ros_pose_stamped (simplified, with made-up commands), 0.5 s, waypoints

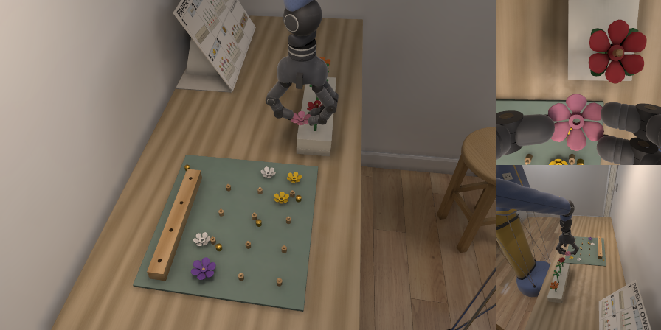R 658 -217 143, -2 0 -100, -99 -17 2, 36, tips 0 -31 159, 15 28 160, -15 27 160. Base. Camera 427 575 817, 31 -63 -71, -92 -38 -6
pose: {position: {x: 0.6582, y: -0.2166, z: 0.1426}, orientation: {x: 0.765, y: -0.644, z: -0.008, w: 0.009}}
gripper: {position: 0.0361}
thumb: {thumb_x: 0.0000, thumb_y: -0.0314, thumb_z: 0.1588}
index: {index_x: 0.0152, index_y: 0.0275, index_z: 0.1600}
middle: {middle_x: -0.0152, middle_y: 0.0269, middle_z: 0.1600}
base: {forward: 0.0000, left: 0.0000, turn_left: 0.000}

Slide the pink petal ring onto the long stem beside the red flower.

pose: {position: {x: 0.6362, y: -0.3147, z: 0.1876}, orientation: {x: 0.758, y: -0.652, z: -0.014, w: 0.020}}
gripper: {position: 0.0216}
thumb: {thumb_x: 0.0000, thumb_y: -0.0299, thumb_z: 0.1578}
index: {index_x: 0.0152, index_y: 0.0255, index_z: 0.1592}
middle: {middle_x: -0.0152, middle_y: 0.0261, middle_z: 0.1597}
